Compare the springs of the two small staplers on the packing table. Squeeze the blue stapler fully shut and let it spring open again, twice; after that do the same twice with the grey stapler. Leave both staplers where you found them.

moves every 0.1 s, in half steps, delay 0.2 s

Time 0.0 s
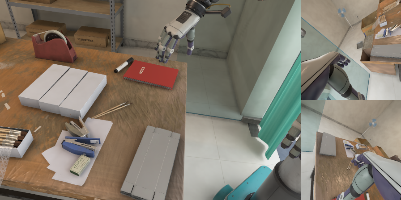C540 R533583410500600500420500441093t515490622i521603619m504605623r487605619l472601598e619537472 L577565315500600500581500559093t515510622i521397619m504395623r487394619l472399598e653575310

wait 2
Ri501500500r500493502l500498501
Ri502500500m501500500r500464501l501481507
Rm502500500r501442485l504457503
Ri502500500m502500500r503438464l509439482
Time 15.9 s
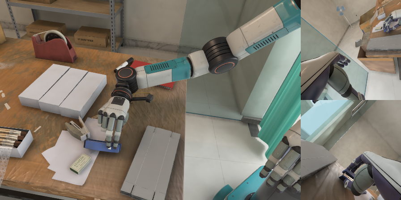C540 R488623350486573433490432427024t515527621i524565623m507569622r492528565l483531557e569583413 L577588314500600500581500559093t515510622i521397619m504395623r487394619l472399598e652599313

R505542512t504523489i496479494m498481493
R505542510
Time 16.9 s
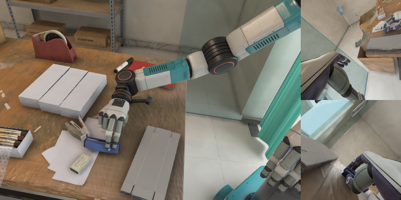C540 R488626351486572433491431428022t516539616i524575624m506578624r492529564l483531557e568582412 L578588314500600500581500559093t515510622i521397619m504395623r487394619l472399598e652599313

R495484484518500497500t504525489i498479495m500482494
R485486483528500494500t504529486m500485495
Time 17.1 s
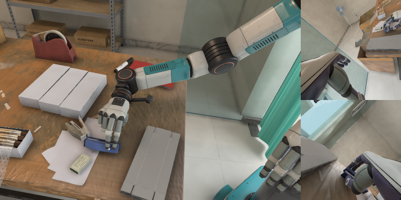C540 R488624351486573434490432427024t516533618i524571623m506574623r492529564l483531557e569583413 L577588315500600500581500559093t515510622i521397619m504395623r487394619l472399598e652599313

R475488484532500493500
R467494489534500493500
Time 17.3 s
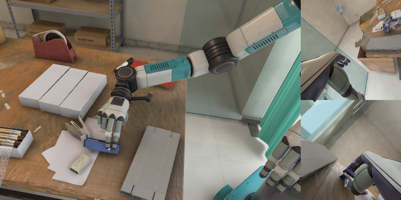C540 R487623349487577438489437423025t516529620i523568623m506571622r492529564l483531557e568582414 L577588314500600500581500559093t515510622i521397619m504395623r487394619l472399598e652599313

R461496493534500493500t503531485
R458498499534500493500
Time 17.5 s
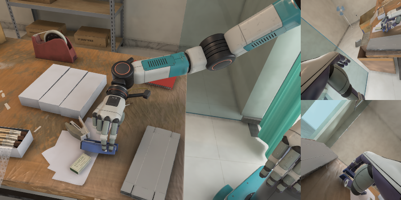C540 R485622348489585448488447416025t516529620i524568623m506571622r492529564l483531557e565579414 L577588315500600500581500559093t515510622i521397619m504395623r487394619l472399598e652599313

R460500503534500495500
R462502505534500495500t502524490i498487497m499489497
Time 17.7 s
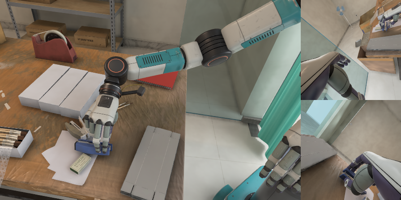C540 R480622347492591459486458410025t516530620i524569623m506571623r492529564l483531557e560575412 L577588314500600500581500559093t515510622i521397619m504395623r487394619l472399598e652599313

R472504502534500493500t501509497i499495499m500496499r500500499
R482504499532500493500t501500500i500499500m500500499r500500501
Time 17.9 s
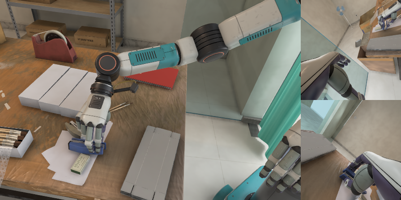C540 R476623348494595471486470406025t516530620i524569623m506571623r492529564l483531557e554569408 L577588314500600500581500559093t515510622i521397619m504395623r487394619l472399598e652599313

R490502499520500496500t501500500i500499500m500500499r499500500
Rt500501500i500499500r500500499
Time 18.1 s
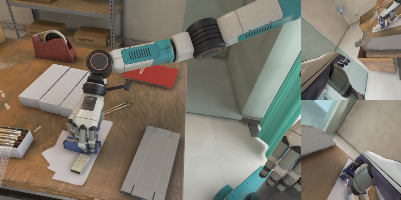C540 R473623349497599483485483403028t516529620i524570623m506573623r492529564l483531557e550564402 L577588314500600500581500559093t515510622i521397619m504395623r487394619l472399598e652599313

Rt500501499i500500499m501500500r500500499
Rt500500499i500502499m500502500
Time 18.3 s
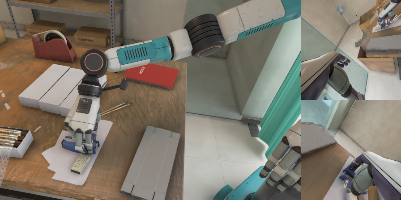C540 R472624349499600491485491402031t516526621i524571624m506574623r492529565l483531557e548560399 L577588314500600500581500559093t515510622i521397619m504395623r487394619l472399598e652599313

Rt500495499i499506499m500506500r500500503l500500503
Rt499490500i499510499m500511500r499501507l500500505
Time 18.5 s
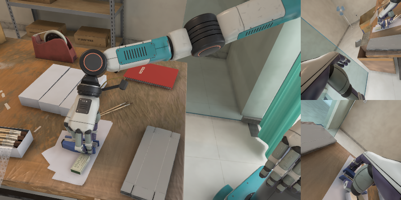C540 R471624349499600492485492402033t516525621i524572623m506574622r492529565l483531557e548560399 L577588315500600500581500559093t515510622i521397619m504395623r487394619l472399598e652599313

Rt499486501i499512500m500514500r499501506l500501510
Rt499485501i499512500m500512500l500500506
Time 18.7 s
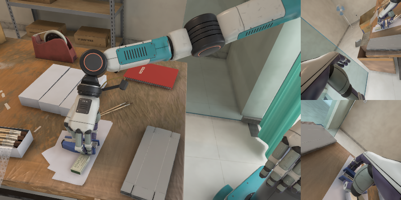C540 R471624349499600492485492402038t516523620i524575623m507577623r492529565l483531557e548560399 L577588314500600500581500559093t515510622i521397619m504395623r487394619l472399598e652599313

Rt500490501i500507500m500504500r500501503
Rt500499501i500499500m500498500r500501503l500500502
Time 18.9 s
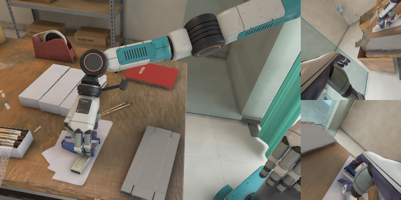C540 R471624349499600492485492402054t515515621i524583622m507585623r492529571l483531562e548560399 L577588314500600500581500559093t515510622i521397619m504395623r487394619l472399598e652599313

Rt500503500m500496500r500501503l500501503
Rt500504500m500496500r500501503
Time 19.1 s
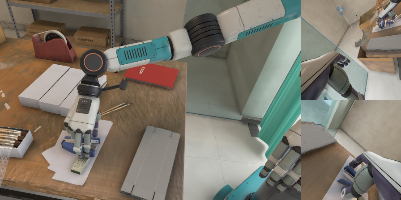C540 R471624349499600492485491402069t515506622i523590623m507591623r491530573l482531564e548560399 L577588314500600500581500559093t515510622i521397619m504395623r487394619l472399598e652599313

Rr500501503l500501502
Ri500499500l500501502
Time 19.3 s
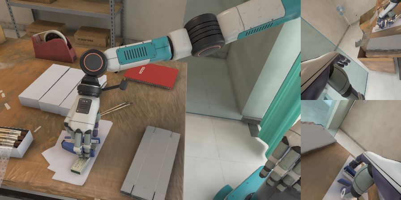C540 R471624349499600492485491402065t515508622i523587623m507588623r491531575l482531566e548560399 L577588314500600500581500559093t515510622i521397619m504395623r487394619l472399598e652599313

R500498500r500500501l500501504
R500488500
R502474500l500500502
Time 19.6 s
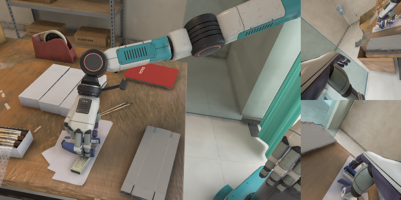C540 R471624349499600492485491402061t515510622i523586623m507586623r491532577l482532568e548560399 L577588314500600500581500559093t515510622i521397619m504395623r487394619l472399598e652599313

R502462502
R500454502500502500500t500501500i500499500m500498500
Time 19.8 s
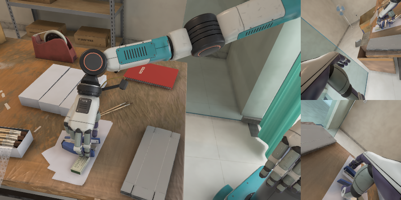C540 R471623349499600492485491402061t515510622i523585623m507586623r491532578l482532570e548560399 L577588314500600500581500559093t515510622i521397619m504395623r487394619l472399598e652599313

R495454510502514500500t500503500i500497500e501496542
R490458521502526498500t501508500i500494501m500496500r500499497l501500498
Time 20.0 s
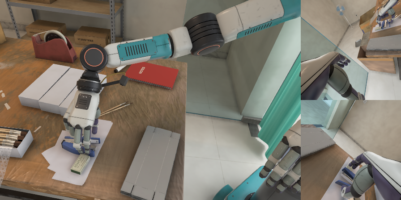C540 R472619349498600492485491402061t515510622i523585623m507586623r491531578l482532570e548561402 L577588315500600500581500559093t515510622i521397619m504395623r487394619l472399598e652599313

R487466533502532498500t500501500i500499500m500499500r500500499l500500501
R481476542502532498500l500500501
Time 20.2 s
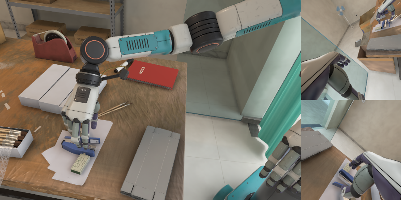C540 R471614350498600493480492402059t515511622i523584623m507585623r491531578l482532570e548560406 L577588314500600500581500559093t515510622i521397619m504395623r487394619l472399598e652599313

R480484546502532498500r500500501
R480490546504532498500t500498500
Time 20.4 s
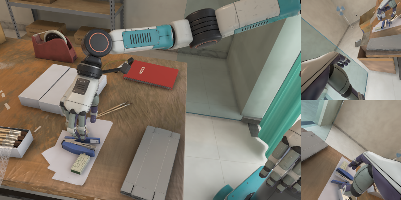C540 R470610352498600493472493404053t515514622i523581623m507583623r492531577l482532569e549560412 L577588315500600500581500559093t515510622i521397619m504395623r487394619l472399598e652599313

R478494546504532498500
R478496548504532498500
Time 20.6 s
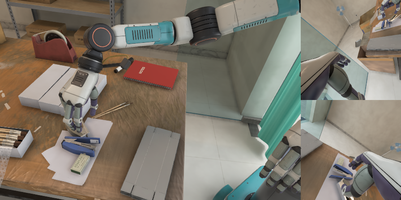C540 R467608359498600495457495410056t515512622i523583623m507583623r491531578l482532570e550560415 L577588314500600500581500559093t515510622i521397619m504395623r487394619l472399598e652599313

R478500548504532498500
R478502548504530500500
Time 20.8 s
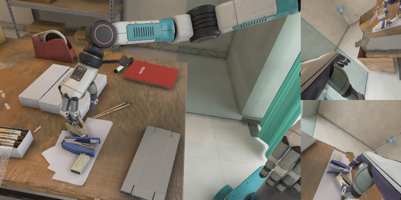C540 R465607364499600497446496416056t515512622i523583623m507583623r492531578l482532570e550559418 L577588314500600500581500559093t515510622i521397619m504395623r487394619l472399598e652599313

R483506540504526500500
R486508529502520500500
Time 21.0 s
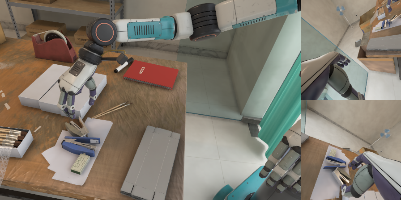C540 R462607369500600498436498423057t515512622i523583623m507583623r492531579l482532570e551559421 L577588315500600500581500559093t515510622i521397619m504395623r487394619l472399598e652599313

R493504515502512500500
R498500504
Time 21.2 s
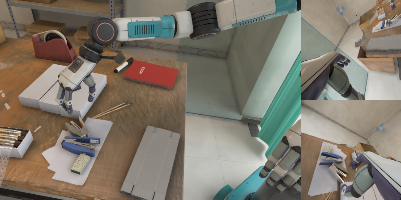C540 R460608374500600499429499430057t515511622i523583623m507583623r492531579l482532570e551558422 L577588315500600500581500559093t515510622i521397619m504395623r487394619l472399598e652599313

hold
hold
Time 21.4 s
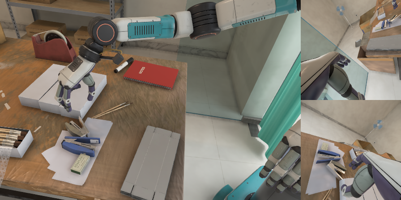C540 R459609376500600500425500434057t515511622i523583623m507583623r492531579l482532570e551558423 L577588315500600500581500559093t515510622i521397619m504395623r487394619l472399598e652599313

hold
R493508483
R483520465
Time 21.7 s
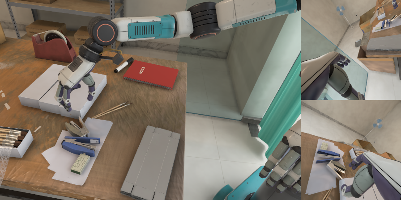C540 R459609376500600500425500434057t515511622i523583623m507583623r492531579l482532570e551558422 L577588314500600500581500559093t515510622i521397619m504395623r487394619l472399598e652599313

R483540465500498500500
R490554477
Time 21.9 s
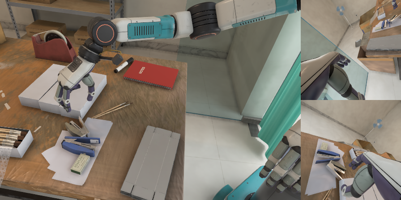C540 R458610374500600500425500434057t515511622i523583623m507583623r492531579l482532570e551559421 L577588315500600500581500559093t515510622i521397619m504395623r487394619l472399598e652599313

R497548490
R500532496
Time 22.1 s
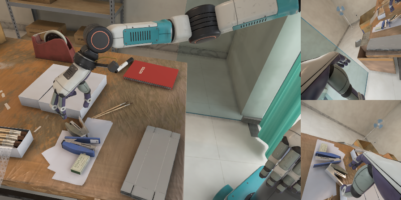C540 R456614370500600500425500433057t515511622i523583623m507583623r492531579l482532570e549559414 L577588314500600500581500559093t515510622i521397619m504395623r487394619l472399598e652599313

R498522500
R500516500
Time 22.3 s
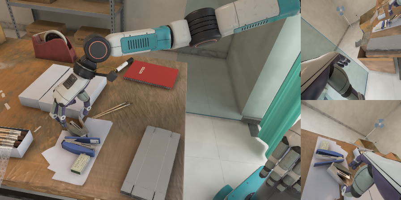C540 R456620369501600500426501433057t515511622i523583623m507583623r492531579l482532570e549560410 L577588314500600500581500559093t515510622i521397619m504395623r487394619l472399598e652599313

R500508500
hold
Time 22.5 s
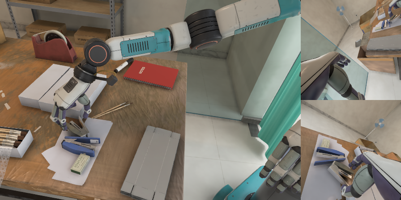C540 R456622369500600500426500433057t515511622i523583623m507583623r492531579l482532570e549560409 L577588314500600500581500559093t515510622i521397619m504395623r487394619l472399598e652599313

hold
R502500500t500501500i500497500m500498500
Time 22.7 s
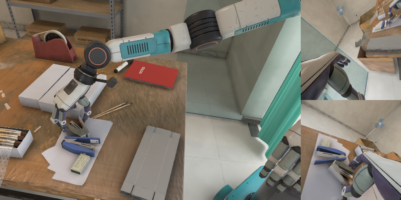C540 R456624369500600500426500433057t515511622i523583623m507583623r492531579l482532570e549561408 L577588314500600500581500559093t515510622i521397619m504395623r487394619l472399598e652599313

Rt500504500i500493500m500495500
hold
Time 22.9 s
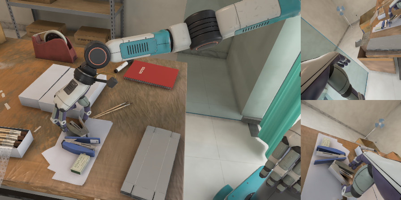C540 R456624369500600500426500433057t515511622i523583623m507583623r492531579l482532570e549560408 L577588314500600500581500559093t515510622i521397619m504395623r487394619l472399598e652599313

R500498500t500504500i500494500m500495500
Ri501500500m500495500
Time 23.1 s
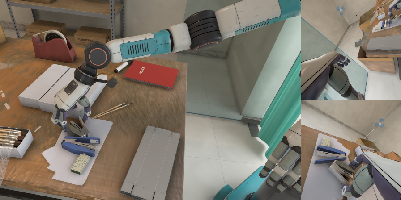C540 R456624369500600500426500433051t515513622i523579623m507581623r492531579l482532570e549561408 L577588314500600500581500559093t515510622i521397619m504395623r487394619l472399598e652599313

Rt499500500i500501500m500495500
Rt500497500m500495500
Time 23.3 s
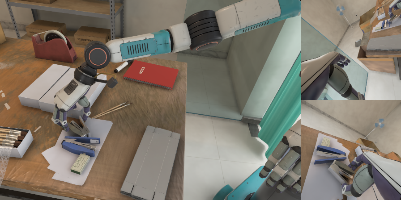C540 R456624369500600500426500433047t515515622i523577623m507578623r492531579l482532570e549561408 L577588314500600500581500559093t515510622i521397619m504395623r487394619l472399598e652599313

Rt500507499i499495500m500497499r500500499l501500500
Rt502522495i499488499m499490497r500499496l501500497
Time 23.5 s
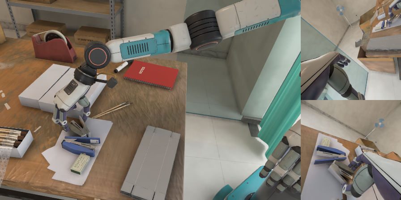C540 R456624369500600500426500433047t515515622i524578623m506576623r492531579l482532570e549561408 L577588314500600500581500559093t515510622i521397619m504395623r487394619l472399598e652599313

Rt503535489i499481497m499484494l502499496
R502498502498500502500t503532489i499482497m499483494r500499496
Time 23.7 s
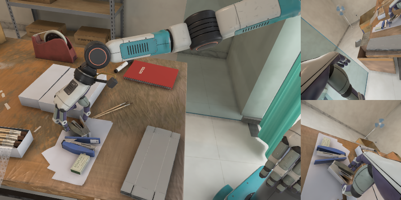C540 R456624369500600500426500433044t515516622i523576623m506574623r492531578l482532570e549561408 L577588314500600500581500559093t515510622i521397619m504395623r487394619l472399598e652599313

R510494505489500511500t502527490i498479495m500482494r500499496l502499496
R523490510478500522500i498478495r500499496l501499496
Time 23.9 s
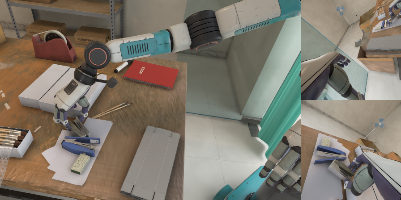C540 R456624369500600500426500433028t516527620i523571623m506569621r492531576l483531567e549561408 L577588314500600500581500559093t515510622i521397619m504395623r487394619l472399598e652599313

R537492515472500526500t503528489i498478494m499482494r500499496
R547494516472500528500t504531487r500499496l501499496
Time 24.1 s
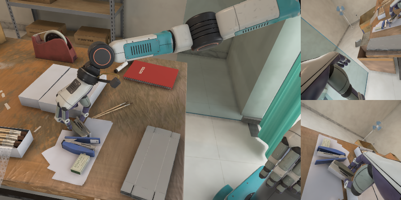C540 R457623369494600494426492434026t515527620i523569623m506567621r492530574l483531565e551563412 L577588314500600500581500559093t515510622i521397619m504395623r487394619l472399598e652599313

R553496514472500528500i497482495m499485494r500499496
R555498513472498526500
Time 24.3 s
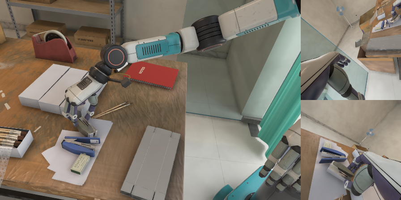C540 R461622371484597484427477435025t515525621i524567622m506565621r492529572l483530563e558568422 L577588315500600500581500559093t515510622i521397619m504395623r487394619l472399598e652599313

R549498510472498526500r500499496l500501498
R539502507472500526500
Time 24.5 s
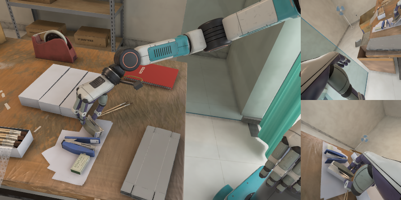C540 R467622372474593475431463438025t515525621i523567622m506565621r492529570l484530561e566572431 L577588314500600500581500559093t515510622i521397619m504395623r487394619l472399598e652599313

R525504506472500526500r500500496
R517510509474502524500r500500497l500501498
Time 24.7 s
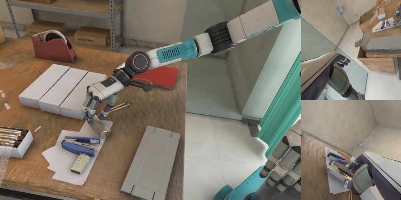C540 R471621372465587465435450442025t515525621i523567623m506565621r492528568l483530559e574577435 L577588314500600500581500559093t515510622i521397619m504395623r487394619l472399598e652599313

R513520507483502515500
R511526507t505532486m499486494r500500497
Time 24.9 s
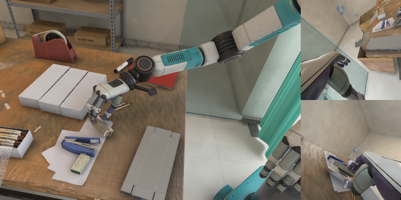C540 R473621373457579456441439448025t515525621i523567623m506565621r492528567l483530558e581584432 L577588314500600500581500559093t515510622i521397619m504395623r487394619l472399598e652599313

R509532507
R511542509t503529487i498479494m499484493r500501498
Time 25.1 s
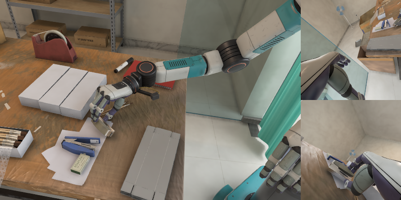C540 R474623373452574453444433452024t515527621i523568623m506565622r492528565l483531557e586589427 L577588314500600500581500559093t515510622i521397619m504395623r487394619l472399598e652599313

R513548509502500498500t502524490i498476493m499481492
R513552509t502523489i498477494m499481492
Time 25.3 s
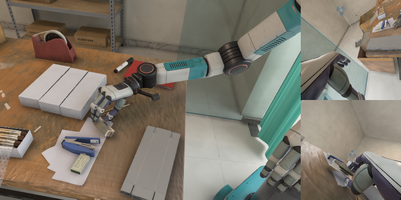C540 R475624374452573452444432452023t516532619i523572623m506568622r492528564l483531556e587590425 L578588314500600500581500559093t515510622i521397619m504395623r487394619l472399598e652599313

R511554509
R511552507
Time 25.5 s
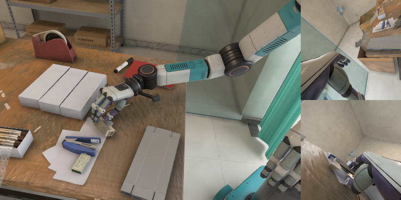C540 R475625375450572452445431453022t517536618i523575623m506571623r492529564l483531556e587591423 L578588314500600500581500559093t515510622i521397619m504395623r487394619l472399598e652599313

Rt501515494m500475492
R510542503
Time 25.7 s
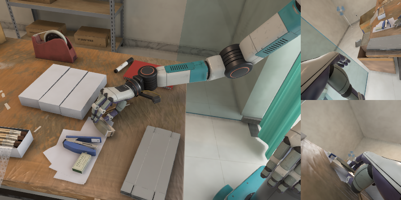C540 R475626375450572451446431453021t517542615i524580623m506575623r492529564l483531556e588592422 L578588314500600500581500559093t515510622i521397619m504395623r487394619l472399598e652599313

hold
L496500500
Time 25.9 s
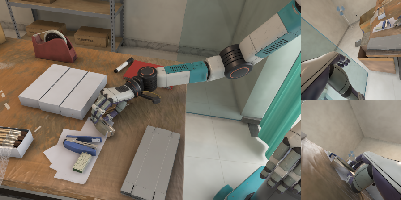C540 R476627375450572451446431453021t517543614i524582623m506577624r492529564l483531556e588592422 L578588314500600500581500559093t515510622i521397619m504395623r487394619l472399598e652599313

R508540501 L494500499
R508540501
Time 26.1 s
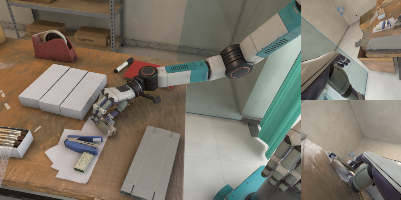C540 R476627376450572452446431453021t517544614i524582623m507578624r492529564l483531556e588592422 L578588315500600500581500559093t515510622i521397619m504395623r487394619l472399598e653599313

R506538501
R502524496 L496500500
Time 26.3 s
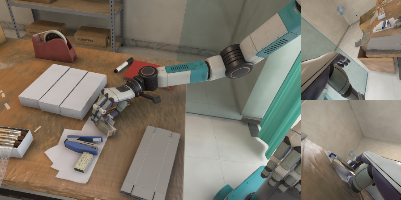C540 R476627376450572452445431453021t517544614i524582623m507578624r492529564l483531556e588592422 L578588314500600500581500559093t515510622i521397619m504395623r487394619l472399598e653599313

R497506492
R493490487
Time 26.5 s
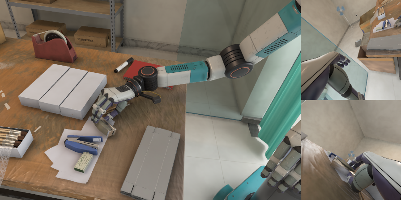C540 R476627376451572452445431453021t517543614i525582623m507578624r492529564l483531556e588592422 L578588314500600500581500559093t515510622i521397619m504395623r487394619l472399598e652599313

R491480485503498494500e484482523
R489482485511498487500t503522490e468464545
